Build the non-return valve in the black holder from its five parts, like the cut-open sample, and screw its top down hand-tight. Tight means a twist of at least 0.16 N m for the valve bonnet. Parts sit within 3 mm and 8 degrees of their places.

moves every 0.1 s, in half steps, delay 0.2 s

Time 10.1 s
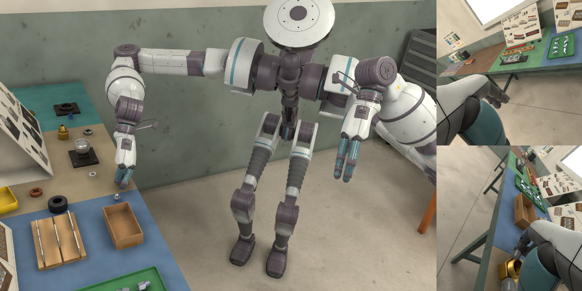C531 R434716534476597496517500401018t524531632i526584634m509554588e416659673 L598650488500600500534500594119t521514652i530370654m506370654e695670513

R500466500i502488496m500500496
R500448500500502500500t501512496m500500496
R500426500
R500412500500502500500m500501497
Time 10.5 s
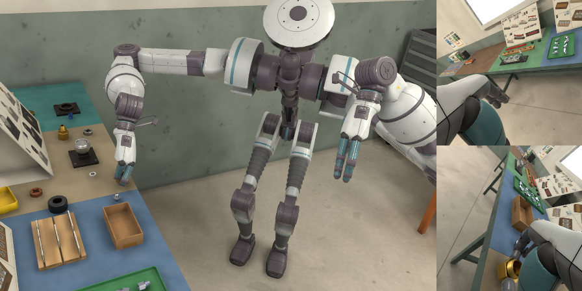C531 R434712534476597496517500401017t524531633i526584635m509555583e416658673 L598650488500600500534500594119t521514652i530370654m506370654e695670513

R492404512500504500500
R480404529
R463422553500504500500
R450450575e523408584
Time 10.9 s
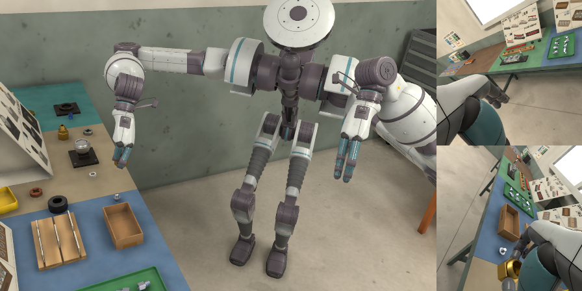C531 R433693536476597496514499401018t524531633i526584635m509555579e416656673 L598650488500600500534500594119t521514652i530370654m506370654e695670513

R440474588500504500500e539392604
R437486591500504500500e548392600
R437496591e554400590
R437498591502504499500e556416581
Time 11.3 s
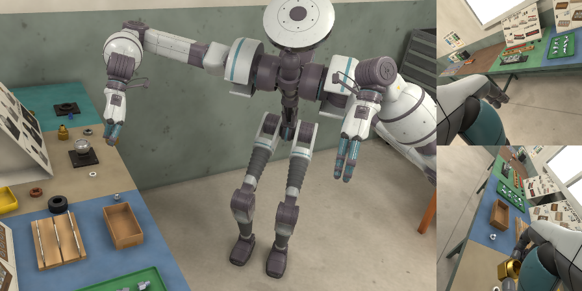C531 R422684552475597496512499401018t524531633i526584635m509556579e420638690 L598650488500600500534500594119t521514652i530370654m506370654e695670513

R435500592e556434573
R435498592500504500500e555450569
R437498591
R437498591500504500500
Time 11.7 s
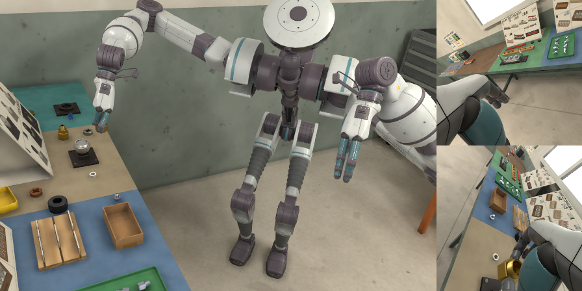C531 R407684574475597497510500400018t524531633i526584635m509556579e435617711 L598650488500600500534500594119t521514652i530370654m506370654e695670513

R437498591502504499500
R437498591502504499500
R437498591
R437498591501504502500
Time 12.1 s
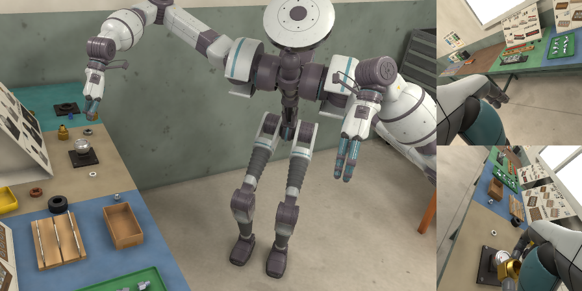C531 R395684591476597497508499400018t525531633i526584635m509556579e443613720 L598650488500600500534500594119t521514652i530370654m506370654e695670513

R437498591
R437498591503504500500
R438500590502504499500
R438498590502504499500
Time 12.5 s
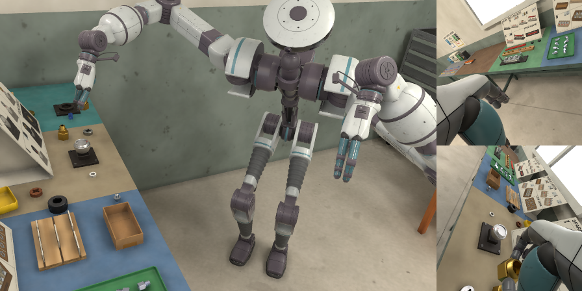C531 R381684610475597498506499400018t525531633i526584635m509556579e450615729 L598650488500600500534500594119t521514652i530370654m506370654e695670513

R437498591
R437498591501504502500
R437498591
R440500591503504500500
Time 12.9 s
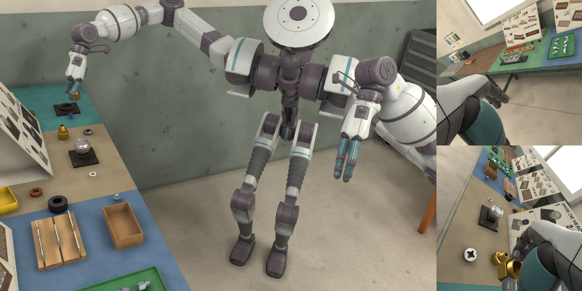C531 R368684629476597498504499400018t524531633i526584635m509556579e454619735 L598650488500600500534500594119t521514652i530370654m506370654e695670513

R438510590502504499500
R440524586
R450550573501504502500
R462572555
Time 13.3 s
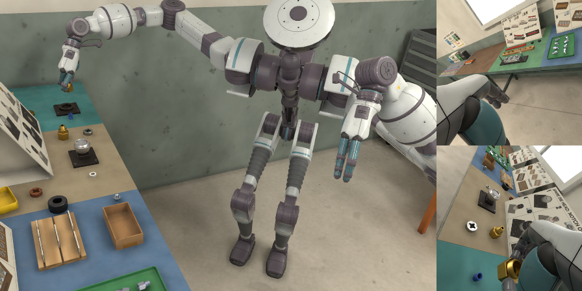C531 R355686648476597499501499400018t525531633i526584635m509556579e456624738 L599650488500600500534500594119t521514652i530370654m506370654e695670513

R478574533503504500500
R490566513503504500500
R498550501501504502500
R502536499500504500500
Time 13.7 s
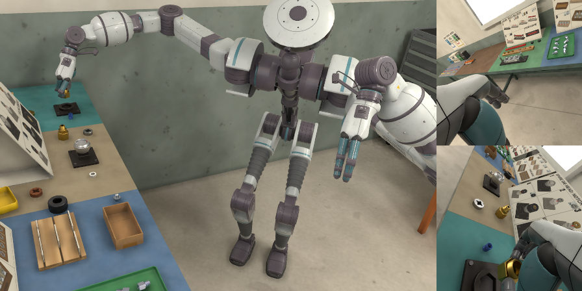C531 R347700659476597500499500400018t525531633i526584635m509556579e454630738 L598650488500600500534500594119t521514652i530370654m506370654e695670513

R503524500
R501518502
R500508500
hold
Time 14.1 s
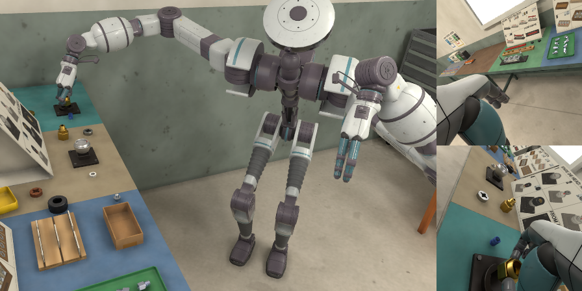C531 R347708659476597501497500400018t525531633i526584635m509556579e453633738 L598650488500600500534500594119t521514652i530370654m506370654e695670513

hold
hold
R501500502
R499500506500502500500
R499500508
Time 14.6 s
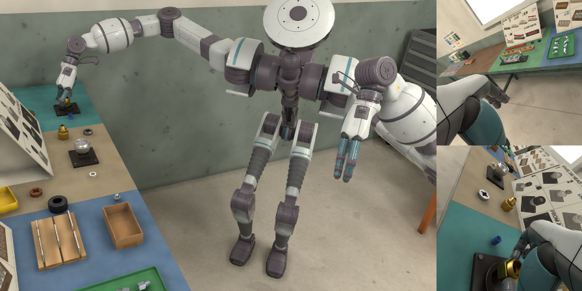C531 R347709659476597501497500400018t525531633i526584635m509556579e453633738 L598650488500600500534500594119t521514652i530370654m506370654e695670513

R499500511
R499500511499502498500
R499502508
R499504506
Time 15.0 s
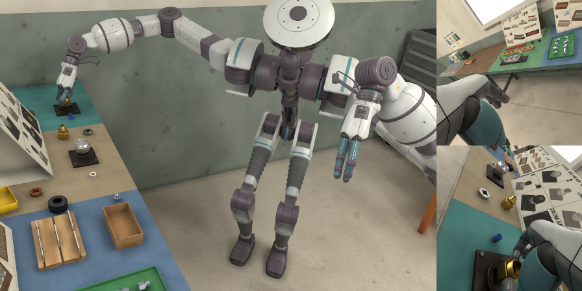C531 R347709661476597501496500400018t525531633i526584635m509556579e454633738 L598650488500600500534500594119t521514652i530370654m506370654e695670513

R500506503500502500500
R500508500
R502508499
R500508500
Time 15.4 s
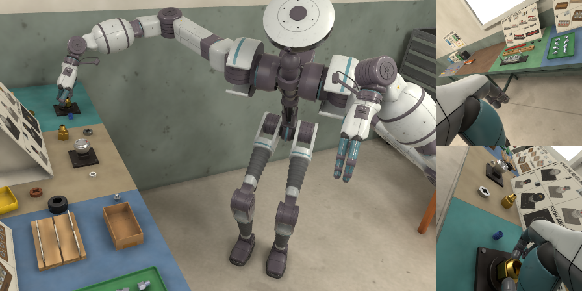C531 R347710662476597501494499400018t525531633i526584635m509556579e454634739 L598650488500600500534500594119t521514652i530370654m506370654e695670513

R501508502
R500508500
R500506500
hold
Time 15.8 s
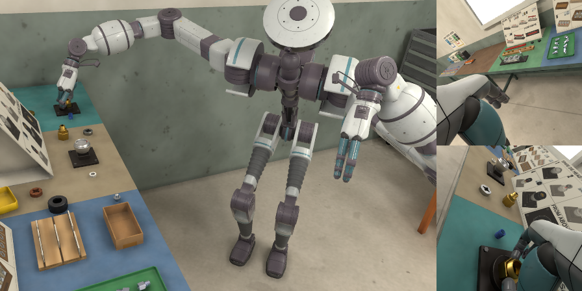C531 R347713662476597501494499400018t524531633i526584635m509556579e454634739 L598650488500600500534500594119t521514652i530370654m506370654e695670513

hold
R500500500t501509497i501491497
R500500500500498500500t500503499i500497499
Rt500499500i500501500
R500498500500500500500
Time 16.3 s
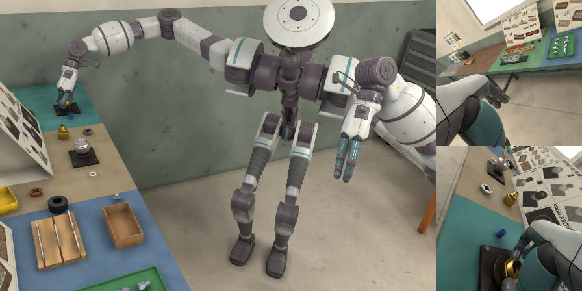C531 R347713662476597501494499400018t524531633i526584635m509556579e454635739 L598650488500600500534500594119t521514652i530370654m506370654e695670513

R502488499t500499500
R502476499t500499500i500501500
R500458500t500497500i500502500
R502442499499502498500t500498500m500499504
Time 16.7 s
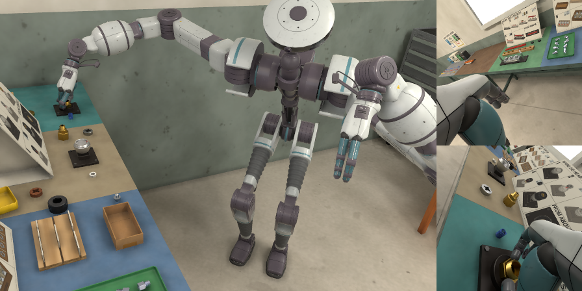C531 R347712662476597500495499400020t525530634i526586635m509556579e454635739 L598650488500600500534500594119t521514652i530370654m506370654e695670513

R506428488499504496500m500500507
R515424470499504496500m500500507
R528442439499504496500m500500507
R544468414499506496500i500501500m500499506e497458487
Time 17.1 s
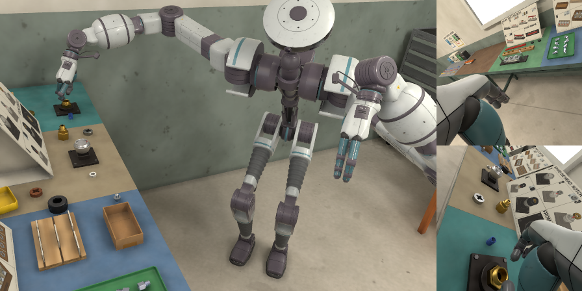C531 R348699660478598500493499400023t524528634i526588635m509555585e455629739 L598650488500600500534500594119t521514652i530370654m506370654e695670513

R551490401501506494500i499501500m500500505
R553498399501504494500m500500503
R550500399499504496500
R551500401498504497500
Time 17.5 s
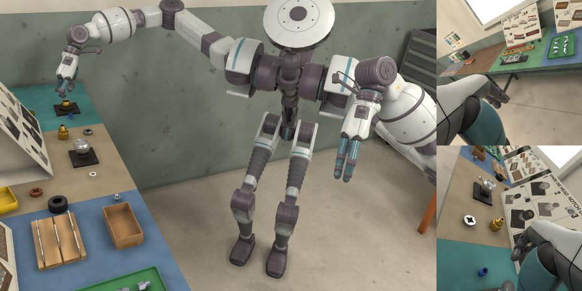C531 R356692645481598501489499401023t524528634i525588635m509554591e454622736 L598650488500600500534500594119t521514652i530370654m506370654e694670513

R553500399498504497500
R553500399499506496500
R552500398498506494500
R552500398498504494500
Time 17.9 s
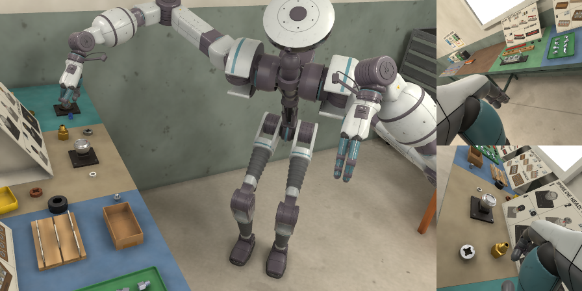C531 R367692624484599502486500401023t524528634i525589635m509554593e450616730 L598650488500600500534500594119t521514652i530370654m506370654e694670513

R551500401498504497500
R551500401498504497500
R553500399498504494500
R553500399498504494500
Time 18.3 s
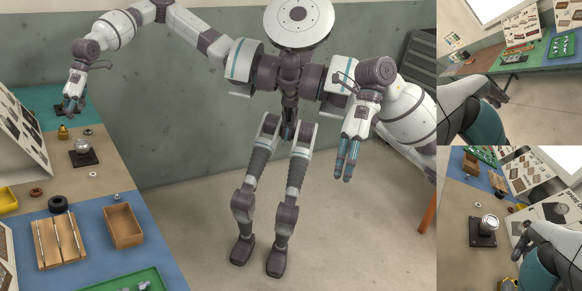C531 R380692600488599502481500402023t524528634i525589635m509554593e442610718 L598650488500600500534500594119t521514652i530370654m506370654e694670513

R553502399498504497500
R553500399498506497500
R553500399499506496500e452544443
R551502401499504496500e450564443
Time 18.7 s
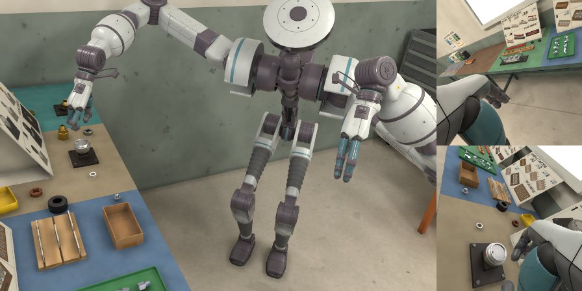C531 R391692578491600502478500402023t524528634i525589635m509554593e433613706 L598650488500600500534500594119t521514652i530370654m506370654e694670513

R553506399496504495500
R550512402496504495500
R546530413499504496500
R537548427499506496500
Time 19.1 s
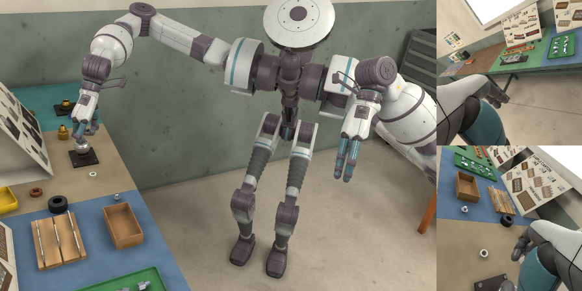C531 R401693560495600502474500403023t524528634i525589635m509554593e425624696 L598650488500600500534500594119t521514652i530370654m506370654e694670513

R524554456498506497500
R511550481498504497500
R505540496
R502530499499502498500
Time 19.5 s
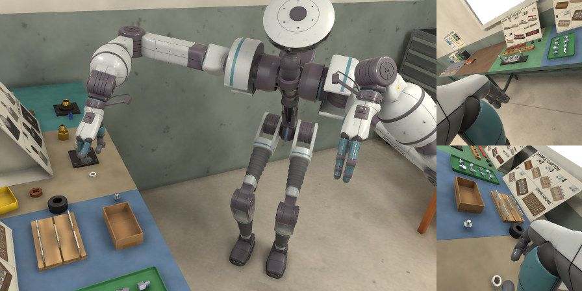C531 R409703544499600501470501405023t524528634i525589635m509554593e418644683 L598650488500600500534500594119t521514652i530370654m506370654e694670513

R500516500
hold
R498500501
hold
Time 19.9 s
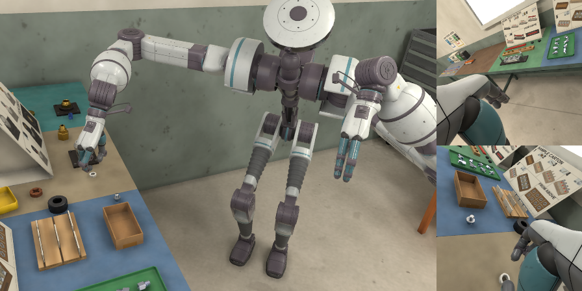C531 R410708544500600501469501405023t524528634i525589635m509554593e418645683 L598650488500600500534500594119t521514652i530370654m506370654e695670513

hold
hold
R497508500t500504499i501497500
R494516499t500503499i500498499
R492528499t500506498i501495498m500500497
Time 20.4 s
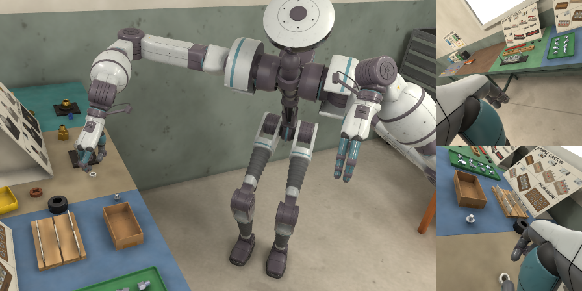C531 R410708544500600500469500405023t524528634i525589635m509554593e418645683 L598650488500600500534500594119t521514652i530370654m506370654e695670513

R490532497t500501500i500498500m499500500
R493530498t500501500i500498500m499500500
R496522498t500504499i501495499m500500497
R497516500t500498501i500501501m501500501
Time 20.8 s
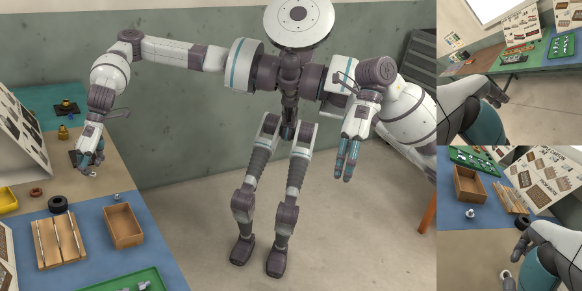C531 R408713543500600501469501405016t525533632i526584634m508554591e418646682 L598650488500600500534500594119t521514652i530370654m506370654e695670513

R500512500t500498501
R500508500i499503501
R500506500
hold
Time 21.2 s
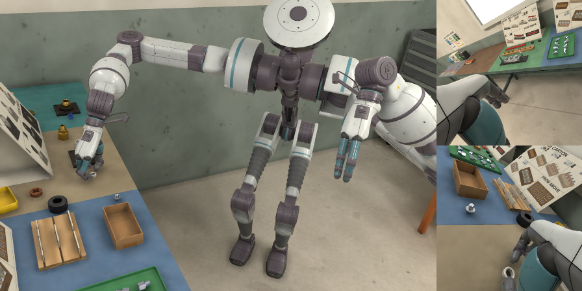C531 R407717543500600501469501405017t524532633i526584635m509554592e417647682 L598650488500600500534500594119t521514652i530370654m506370654e695670513

hold
hold
Rt500503500i501497500
Rt500505500i501495500
hold
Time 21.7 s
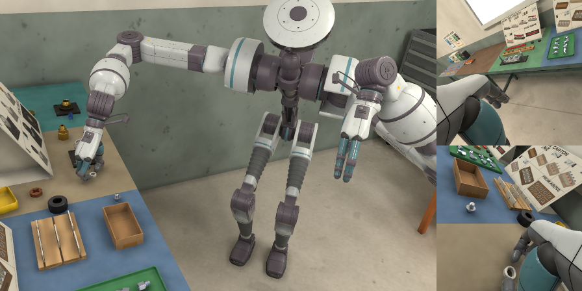C531 R407718543500600500469500405017t524532633i525585635m509554593e417647682 L598650488500600500534500594119t521514652i530370654m506370654e695670513

Ri500496500
Ri500496500
Rt499501500i500496501
Rt500502500i501496501
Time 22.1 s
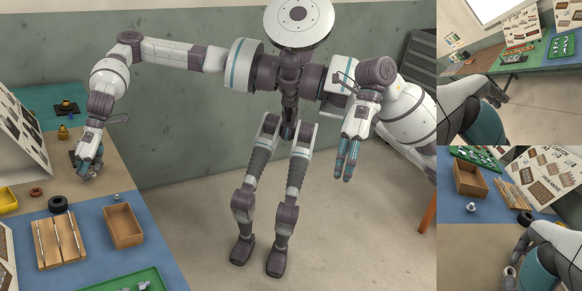C531 R407718543500600500469500405009t525537633i526578635m509554593e417647682 L598650488500600500534500594119t521514652i530370654m506370654e695670513

Rt500503500i501495500
Rt500504500i501495500
Rt500501499i500498499
Rt501505497i501495497m500500497
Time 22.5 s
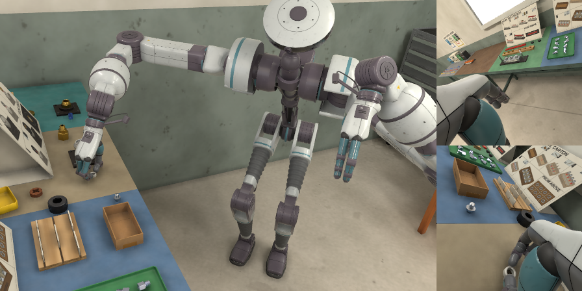C531 R407717543500600500469500405006t524538634i527575636m509554593e417647682 L598650488500600500534500594119t521514652i530370654m506370654e695670513

Rt501509495i501491494m500499496
R500496500t501508496i501493496m500499496
R500488500t501505498i501496498m500500496
R500474500i501497498m500500496
R500458500m500500496
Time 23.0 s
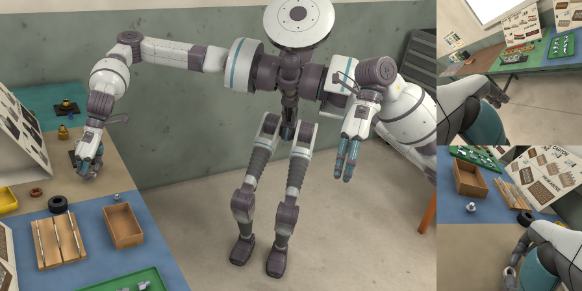C531 R407717543500600501469500405006t524537633i527574635m509554589e417647682 L598650488500600500534500594119t521514652i530370654m506370654e695670513

R500438500t500504498m500500496
R498422501m500500496
R492414516
R480418542m500501497
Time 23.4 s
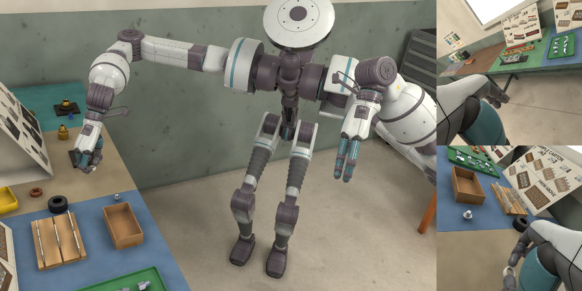C531 R407709543500600500469500405006t524537633i527574635m509554584e418645683 L598650488500600500534500594119t521514652i530370654m506370654e695670513

R465434569t501505498i501495498e531406565
R456458589t501506498m500501498e543398573
R449482599499500498500t501504498i500496498m500501499
R447496603m500501499
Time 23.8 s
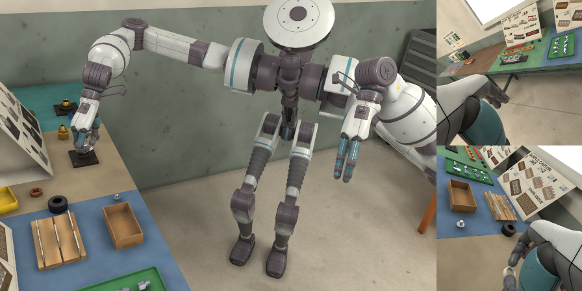C531 R403692551499600500469500405007t524537633i527574635m509555580e421632690 L598650488500600500534500594119t521514652i530370654m506370654e695670513

R447498601
R447500601t501506498i501495498
R448500602t501507497i501494497
R448500602t501506498i501495498
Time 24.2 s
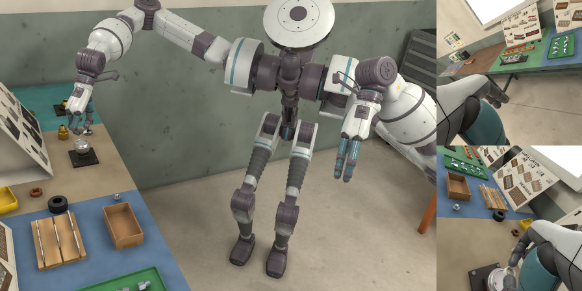C531 R393690572500600500469500405007t524537633i527574635m509556579e432614705 L598650488500600500534500594119t521514652i530370654m506370654e695670513

R448500602t500507497i501494497
R448500602t500506498i501495498
R450500601t500505498i500496498
R450500601t501506498i501495498
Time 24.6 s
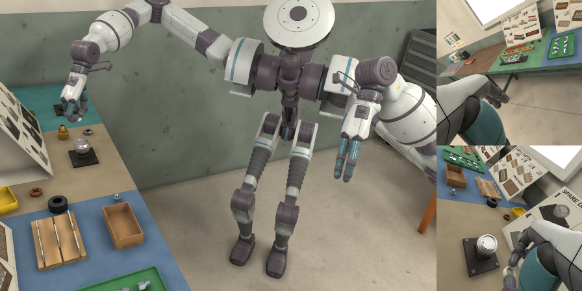C531 R381690594500600499469499405007t524537633i527574635m509556579e441610716 L598650488500600500534500594119t521514652i530370654m506370654e695670513

R448500602t501507497i501494497
R450500601t501506498i501495498
R450500601t501507497i501494497
R450500601t501508497i501493497
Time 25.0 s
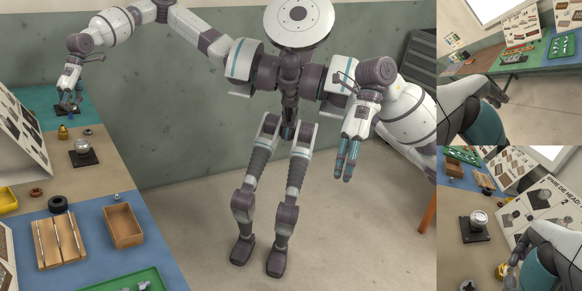C531 R371690616500600499469499405007t524537633i527574635m509556579e447613726 L598650488500600500534500594119t521514652i530370654m506370654e695670513

R449500599t501507497i501494497
R447500601501502502500t501508497i501493497
R450508601t501509496i501492496
R451518600i502491496
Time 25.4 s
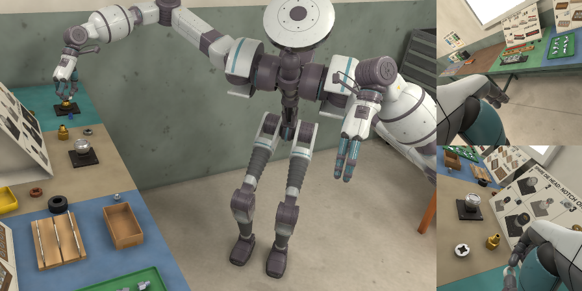C531 R358690640500600499469499405007t524538633i527574635m509556579e452619733 L598650488500600500534500594119t521514652i530370654m506370654e695670513

R459532584
R471544556t502511496i502490496
R484548531
R493542513503500500500
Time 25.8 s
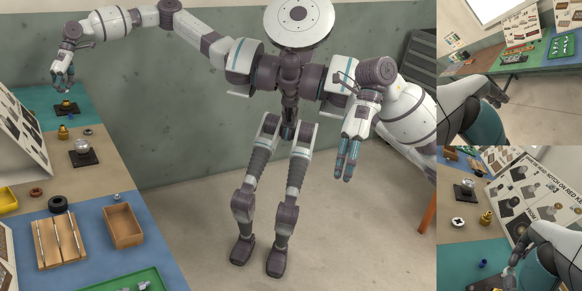C531 R350694657500600499469499405007t524538633i527574635m509556579e453624735 L598650488500600500534500594119t521514652i530370654m506370654e695670513

R498532504t501508497i501493497
R500524500t501505498i501495498
R502514499
R502508499
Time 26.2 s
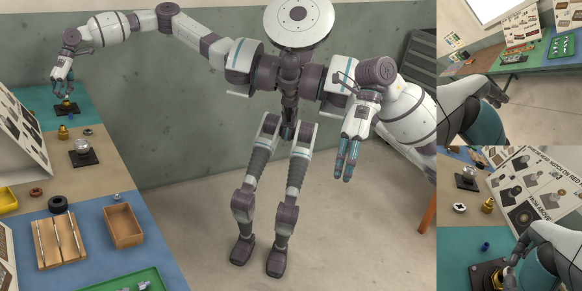C531 R347703662500600500469500405007t524538633i527574636m509556579e451628735 L598650488500600500534500594119t521514652i530370654m506370654e695670513

hold
hold
hold
R500502500498500507500
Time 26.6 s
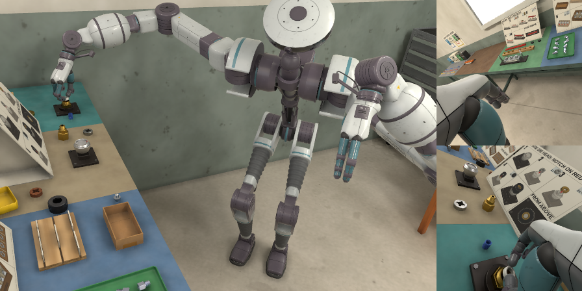C531 R348705662500600500469500405007t524538633i527574636m509556579e451628735 L598650488500600500534500594119t521514652i530370654m506370654e695670513

R500504500496500521500
R501506502496500524500
R501508502498500514500t501506498i500494497
R500510500t501505498i500495497
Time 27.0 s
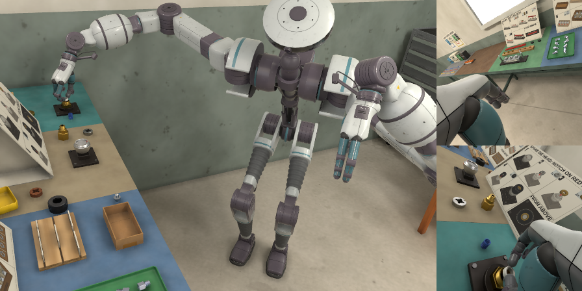C531 R347705661491600498469496405007t524538633i527574636m509556579e453629737 L598650488500600500534500594119t521514652i530370654m506370654e695670513

R499510498
hold
hold
hold
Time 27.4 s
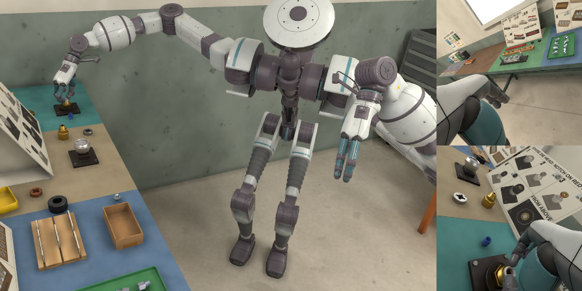C531 R347707661487599498469494405007t525537634i527574635m509556579e456629739 L598650488500600500534500594119t521514652i530370654m506370654e695670513

R500496500
R500492500
R500488500
R500488500
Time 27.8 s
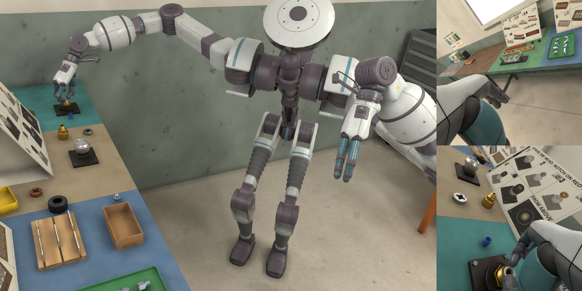C531 R347707661487599498469494405007t525537634i527574635m509556579e456629739 L598650488500600500534500594119t521514652i530370654m506370654e695670513

R500492500
hold
hold
R500502500499500498500
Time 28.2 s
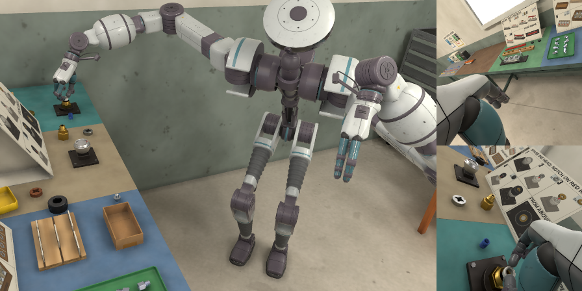C531 R347705661487599498469494405007t525537634i527574635m509556579e456629739 L598650488500600500534500594119t521514652i530370654m506370654e695670513

R497504500497500490500
R497508500495500481500
R496512498496500485500
R497512500
R498508501
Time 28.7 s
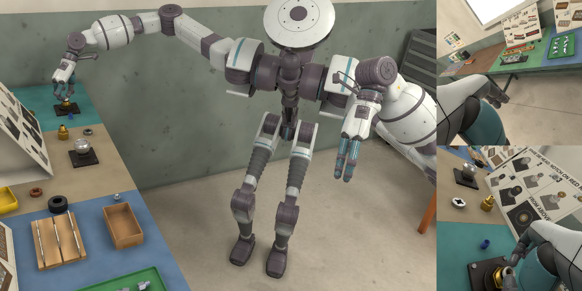C531 R347705661494600496469494405007t525537634i527574635m509556579e454630738 L599650488500600500534500594119t521514652i530370654m506370654e695670513

R501506502t501507497i501496499
Rt500506497
hold
hold
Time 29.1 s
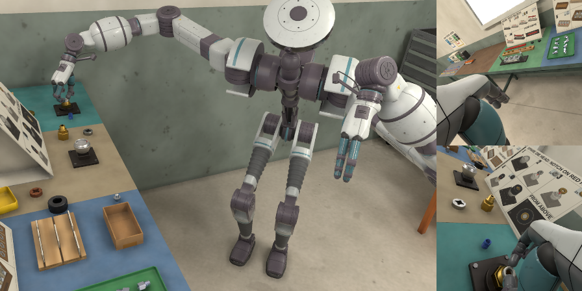C531 R347707661496600495469494405007t525537634i527574635m509556579e452632737 L599650488500600500534500594119t521514652i530370654m506370654e695670513

hold
Rt500504498i500497498
Rt500501499i500499499
Rt500499500i500501500
